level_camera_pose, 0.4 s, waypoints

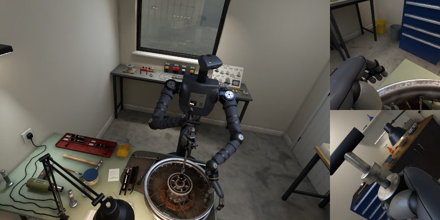R 232 654 709, 58 6 -82, -82 1 -58, 0, tips 16 51 117, 20 56 124, 5 36 118, -12 44 119, -25 62 109. L 387 1034 612, -37 82 -43, -75 0 66, 61, tips 15 -9 125, 21 -85 126, 4 -85 125, -12 -86 122, -28 -87 109. Base. Camera 1157, 6 54 84, 99 -11 0
R558663427558506418418501442000t500500500i500500500m500500500r500500500l500500500 L597758403463582457425500566061t500500500i500500500m500500500r500500500l500500500 B500500500

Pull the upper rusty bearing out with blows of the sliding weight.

R557663428558508419418503443000t505528482i501477488r500498499l498496500 L594764400463582457425501566049t500494499i500504500m500502500r500503500l500501500
